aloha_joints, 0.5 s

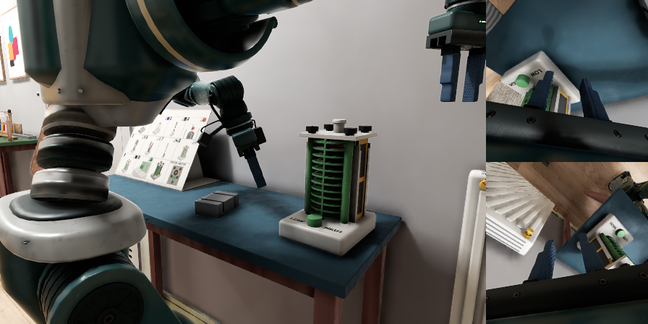R joints 106 71 -92 100 -83 101 -32, 430 -386 303, 0 0 -100, -88 48 0, 35. L joints 74 16 -99 124 -129 81 -108, 315 -42 119, 27 -22 -94, 64 77 0, 40. Torso joints 392. Base. Camera -184 -521 285, 67 72 -18, 73 -68 0
[1.291, 0.273, -1.720, 2.157, -2.259, 1.417, -1.889, 0.36, 1.844, 1.238, -1.611, 1.748, -1.442, 1.771, -0.553, 0.32, 0.392, 0.000, 0.000, 0.000]

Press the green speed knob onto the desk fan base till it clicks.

[1.328, 0.422, -1.708, 2.263, -2.223, 1.401, -1.934, 0.36, 1.844, 1.238, -1.611, 1.748, -1.442, 1.771, -0.553, 0.32, 0.392, 0.000, 0.000, 0.000]
